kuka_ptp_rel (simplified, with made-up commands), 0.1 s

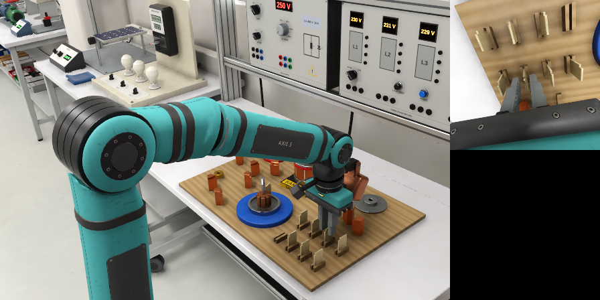R joints -14 0 117 0 62 5, 603 133 65, 0 0 -100, -16 99 0, 18. Camera 30 -612 796, 35 81 -47, 90 -44 -9

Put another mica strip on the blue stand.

PTP_REL {A1 0.00, A2 0.06, A3 0.09, A4 0.00, A5 -0.15, A6 0.00}
